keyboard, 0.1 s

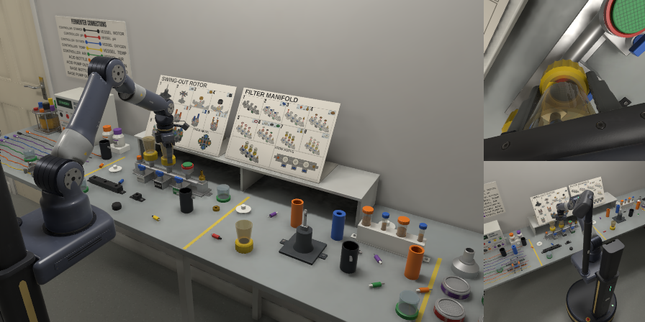R -321 734 1590, 0 100 0, 37 0 -93, 58. Base. Camera 853, 0 43 90, 100 1 0

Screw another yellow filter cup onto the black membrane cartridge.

> e11 x10
